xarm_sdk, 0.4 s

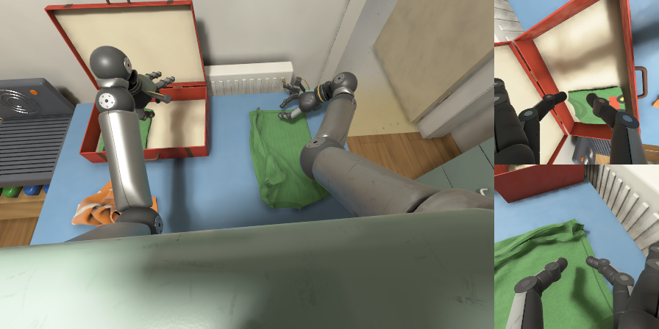R 667 -190 59, 20 70 -68, 96 -29 -1, 28, tips 0 -23 145, 23 102 129, 0 22 147, -23 103 129. L 616 253 179, 33 0 -94, -85 43 -30, 30, tips 0 25 145, 23 -103 129, 0 -23 146, -23 -103 129. Base. Head -5 64. Camera 117 -5 734, 43 -4 -90, -8 -100 0
right.set_servo_cartesian([666.7, -189.8, 58.6, -178.8, -46.9, 72.2])
right.set_gripper_position(191)
right.move_thumb(0.0, -23.5, 144.8)
right.move_index(23.0, 102.5, 129.1)
right.move_middle(0.0, 22.5, 146.7)
right.move_ring(-23.0, 102.6, 129.2)
left.set_servo_cartesian([616.0, 252.7, 179.4, -162.3, 8.1, -113.9])
left.set_gripper_position(203)
left.move_thumb(0.0, 24.6, 145.2)
left.move_index(23.0, -102.7, 129.1)
left.move_middle(0.0, -23.2, 146.5)
left.move_ring(-23.0, -102.5, 128.9)
base.move(0.0, 0.0, 0.0)
head.move(-4.7, 63.9)

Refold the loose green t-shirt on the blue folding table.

right.set_servo_cartesian([650.6, -238.0, 82.6, -178.8, -36.8, 70.3])
right.set_gripper_position(192)
right.move_thumb(0.0, -23.6, 144.7)
right.move_index(23.0, 102.8, 128.8)
right.move_middle(0.0, 22.5, 146.8)
right.move_ring(-23.0, 102.4, 130.0)
left.set_servo_cartesian([616.1, 252.6, 179.4, -162.3, 8.1, -113.9])
left.set_gripper_position(204)
left.move_thumb(0.0, 24.7, 145.1)
left.move_index(23.0, -102.9, 129.4)
left.move_middle(0.0, -23.9, 146.2)
left.move_ring(-23.0, -102.6, 128.8)
base.move(0.0, 0.1, 0.0)
